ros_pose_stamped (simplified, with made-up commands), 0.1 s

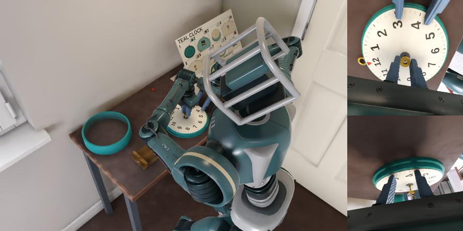R 357 -264 37, 13 61 -78, -98 21 0, 40. L 375 -177 57, -1 -1 -100, -97 25 0, 21. Base. Camera -155 643 1093, 40 -55 -74, -81 -58 -1
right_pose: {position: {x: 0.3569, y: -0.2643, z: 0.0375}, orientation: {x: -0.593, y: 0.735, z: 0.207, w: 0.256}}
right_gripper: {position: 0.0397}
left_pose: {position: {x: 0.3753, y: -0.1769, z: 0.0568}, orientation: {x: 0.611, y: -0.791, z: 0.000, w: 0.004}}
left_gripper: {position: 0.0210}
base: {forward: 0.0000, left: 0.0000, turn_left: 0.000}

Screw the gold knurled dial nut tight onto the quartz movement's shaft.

right_pose: {position: {x: 0.3565, y: -0.2646, z: 0.0326}, orientation: {x: -0.593, y: 0.736, z: 0.206, w: 0.252}}
right_gripper: {position: 0.0398}
left_pose: {position: {x: 0.3767, y: -0.1771, z: 0.0448}, orientation: {x: 0.612, y: -0.791, z: 0.000, w: 0.004}}
left_gripper: {position: 0.0150}
base: {forward: -0.0001, left: -0.0002, turn_left: 0.000}
